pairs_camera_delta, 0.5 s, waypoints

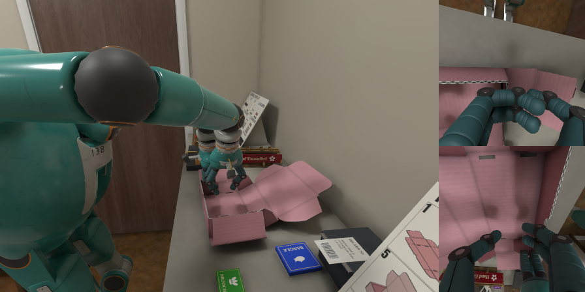R 16 122 676, -3 81 59, -98 8 -17, 34, tips 0 -26 145, 12 25 147, -12 25 146. L -40 134 789, -2 88 48, -18 -48 86, 0, tips 0 31 129, 12 23 93, -12 21 93. Base. Camera 425, -2 -94 -33

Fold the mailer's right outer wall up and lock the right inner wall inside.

R: position x=-55 y=-3 z=+2 rotation rx=+0.8 ry=-0.2 rz=+0.6 grip=+1 thumb thumb_x=+0 thumb_y=+0 thumb_z=+1 index index_x=+0 index_y=+0 index_z=+0 middle middle_x=+0 middle_y=+1 middle_z=+0 | L: position x=-1 y=+10 z=+9 rotation rx=+0.5 ry=-0.2 rz=+0.5 thumb thumb_x=+0 thumb_y=+0 thumb_z=+0 index index_x=+0 index_y=-1 index_z=+4 middle middle_x=+0 middle_y=+0 middle_z=+0 | base forward=+0 left=+0 turn_left=+0.0
